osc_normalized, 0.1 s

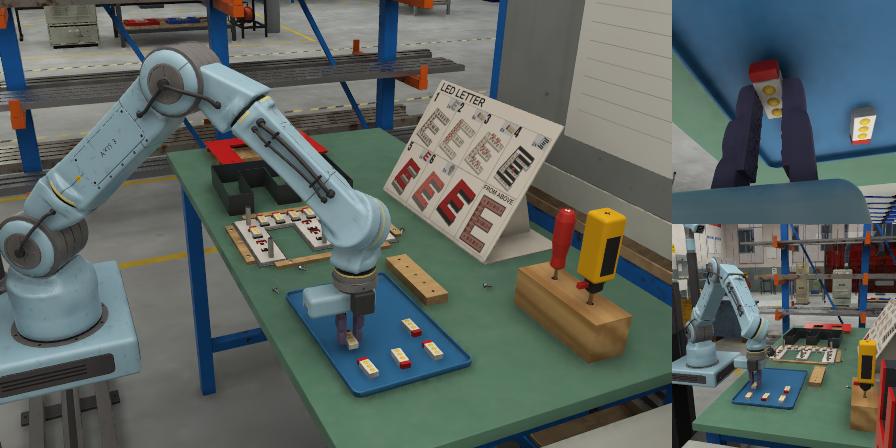R 491 -356 27, 0 -1 -100, 100 -5 0, 14. Base. Camera 124 -1144 622, 35 83 -42, 92 -39 1

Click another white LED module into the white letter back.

[-0.005, 0.063, 0.105, 0.000, 0.000, 0.000, 1.00, 0.000, 0.000, 0.000]
